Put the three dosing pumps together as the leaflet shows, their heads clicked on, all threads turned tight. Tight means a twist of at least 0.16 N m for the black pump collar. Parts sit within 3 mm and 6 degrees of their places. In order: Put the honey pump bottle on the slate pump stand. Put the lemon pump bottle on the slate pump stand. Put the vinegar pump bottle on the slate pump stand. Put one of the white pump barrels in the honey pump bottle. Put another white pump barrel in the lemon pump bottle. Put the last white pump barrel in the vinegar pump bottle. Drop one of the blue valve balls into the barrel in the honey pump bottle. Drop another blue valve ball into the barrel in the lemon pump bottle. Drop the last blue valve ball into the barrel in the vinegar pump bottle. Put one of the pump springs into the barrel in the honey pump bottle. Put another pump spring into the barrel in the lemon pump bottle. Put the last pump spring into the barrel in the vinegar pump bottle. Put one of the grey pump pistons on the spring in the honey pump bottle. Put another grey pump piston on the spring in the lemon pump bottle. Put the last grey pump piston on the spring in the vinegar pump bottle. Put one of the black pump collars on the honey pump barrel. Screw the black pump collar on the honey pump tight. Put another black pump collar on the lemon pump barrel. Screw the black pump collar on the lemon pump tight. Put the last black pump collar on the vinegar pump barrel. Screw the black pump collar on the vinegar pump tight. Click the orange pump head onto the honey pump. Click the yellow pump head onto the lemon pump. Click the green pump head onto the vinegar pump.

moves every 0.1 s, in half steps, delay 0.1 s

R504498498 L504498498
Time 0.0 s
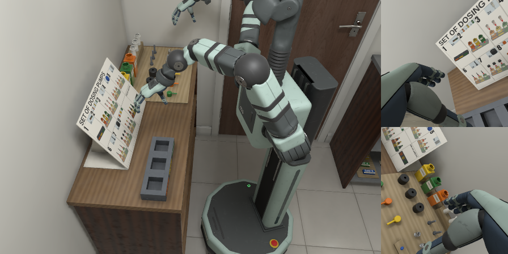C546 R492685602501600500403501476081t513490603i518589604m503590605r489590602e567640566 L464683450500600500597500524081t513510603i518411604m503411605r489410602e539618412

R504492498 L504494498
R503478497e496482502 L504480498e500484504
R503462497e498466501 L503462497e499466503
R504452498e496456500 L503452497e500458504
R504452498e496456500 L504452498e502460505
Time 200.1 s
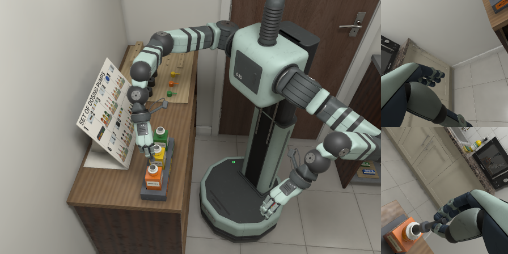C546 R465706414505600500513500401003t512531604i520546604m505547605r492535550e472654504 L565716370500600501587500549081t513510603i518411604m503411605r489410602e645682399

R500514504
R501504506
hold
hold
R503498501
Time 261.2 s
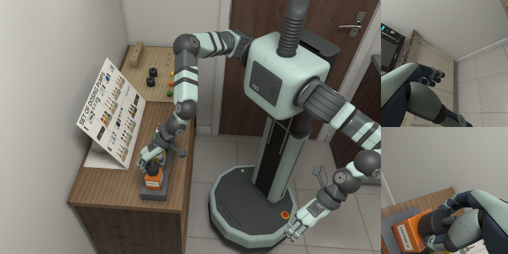C546 R465725413500600501408500461045t512510605i520567605m505567606r492535552e494640479 L580716353500600500586500551081t513510603i518411604m503411605r489410602e660681383

R500498504500400500500
R499500503497398499500i500503500r500499502
R501498502497398499500t501500500m500500499r500500502
R499498503500398500500
R499500503500400500500
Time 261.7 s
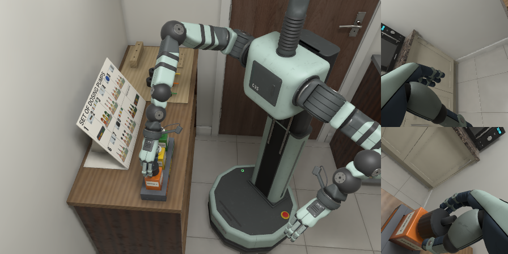C546 R465725413500600500478500402056t512505605i520573606m505574606r492534555e484640497 L580716353500600500586500551081t513510603i518411604m503411605r489410602e660681383

R501500502499400498500
R500500504499412498500t500502500i500497500m500497500
R502500504500434500500t500504500i500496500m500495500
R502500504500460500500i500496500
Rt500504500i500496500m500495500
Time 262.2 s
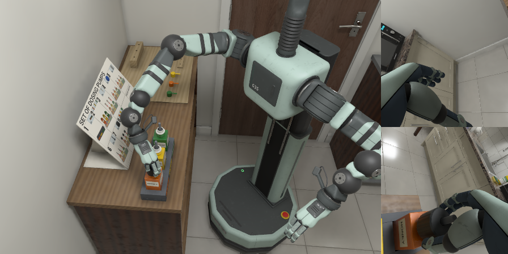C546 R465725413500600500558500419052t513507605i520571606m505570605r492534556e485650489 L580716353500600500586500551081t513510603i518411604m503411605r489410602e660681383

Rt500503500i500495500
Rt500504500
R502498504t500502500i500499500
Rt501514498i499495499m500494499r500500498
R501498502500524500500t502524495i499489498m500489497
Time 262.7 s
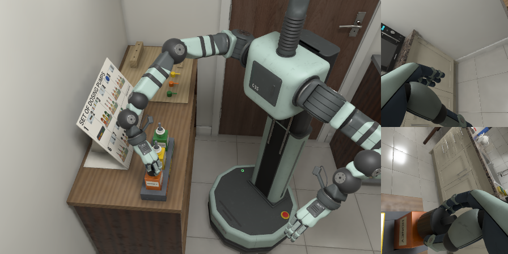C546 R465725413501600500564500423043t513511605i520566606m505566605r492534556e485652487 L580716353500600500586500551081t513510603i518411604m503411605r489410602e660681383

R501498502500562500500t502525494i499489498m500489497r500500497
R502496504498588501500t502521495i499489498m500488497e488458551
R502496504498596501500t501515497i499491499m500491498r500500498
R501496502500598500500t501510498i499494499m500493499r500500498
R500496500500598500500t501508499i499495499m500495499r500500498
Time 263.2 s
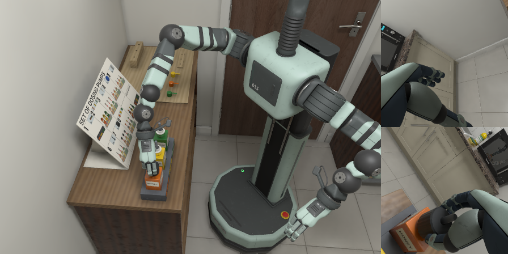C546 R465725414500600500501500400039t512513604i520564605m505564605r492534552e483643497 L580716353500600500586500551081t513510603i518411604m503411605r489410602e660681383

R503496501500598500500t502506500i499497500m500496500r500500498
R501496502500600500500t502505500i500498500m500497500r500501498e524492452
R501498502501600502500t502505500m500498500
R501500502501598502500t502504500i500498500r500501501
R503500501500598500500t501503500r500500502
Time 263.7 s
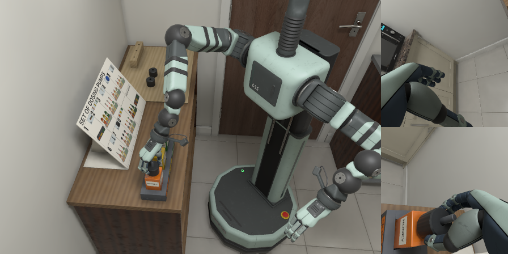C546 R465725414500600501420501440041t512511605i520565605m506564606r492535549e489639488 L580716353500600500586500551081t513510603i518411604m503411605r489410602e660681383

R503500501502600499500i499499500r500499503
R503500503502578499500t501502500i500499500m500499500r500500501
R505500502500538500500t500501500i501500500m500500501r500500498
R502500504500500500500t501500500i500501500m500501500
R500500504500472500500t500499500
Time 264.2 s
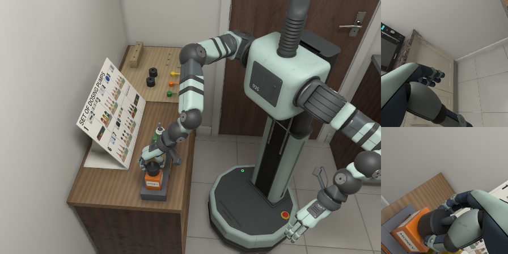C546 R465725413500600501400500498042t512510605i521565606m506565606r492535550e501646469 L580717353500600500586500551081t513510603i518411604m503411605r489410602e660681383

R499498503500446500500i500502500m500501499
R501498502500420500500t500498500e449476573
R501498502500404500500t500495500i500505500m500505500
R502498504498400501500t500495500i500507500m500508500r500500503
R500496504497400499500t500497500m500507500r500499505
